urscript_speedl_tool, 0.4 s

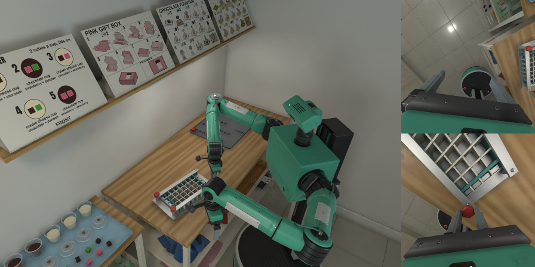R 101 1229 1262, 1 100 0, -24 0 97, 30. L 67 1010 760, 0 100 0, -25 0 97, 110. Base. Camera 1329, 1 59 81, 100 -2 0

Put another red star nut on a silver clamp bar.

speedl(in_tool([0.000, 0.000, 0.035, 0.00, 0.00, 0.00]), a=5) # right
rq_move(254) # right
speedl(in_tool([0.000, 0.000, 0.000, 0.00, 0.00, 0.00]), a=5) # left
rq_move(0) # left
set_base([0.000, 0.000, 0.000])
